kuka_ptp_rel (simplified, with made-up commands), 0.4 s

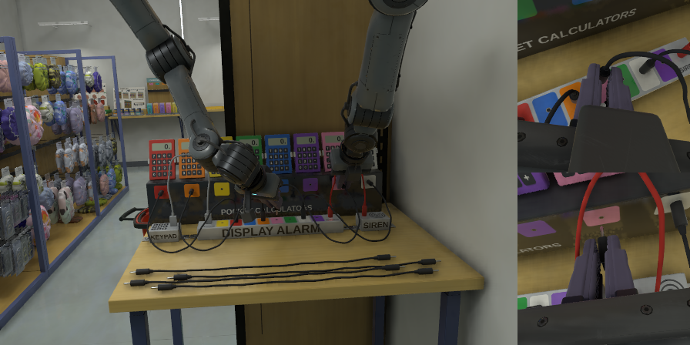R joints 59 21 -120 63 4 -2 -102, 555 -40 910, 42 57 -71, 80 -60 0, 10. L joints 38 3 -126 69 34 -87 107, 375 29 882, 74 29 -61, 36 -93 0, 10. Torso joints 669. Base. Camera -306 -734 1185, 62 75 -22, 76 -65 -4

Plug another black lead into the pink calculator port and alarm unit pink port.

R: PTP_REL {A1 -0.37, A2 -0.90, A3 0.14, A4 -1.37, A5 -0.13, A6 0.41, A7 0.17}
R: GRIP(0.4)
L: PTP_REL {A1 -0.96, A2 -0.86, A3 -0.13, A4 -1.83, A5 -0.02, A6 0.44, A7 0.50}
L: GRIP(0.5)
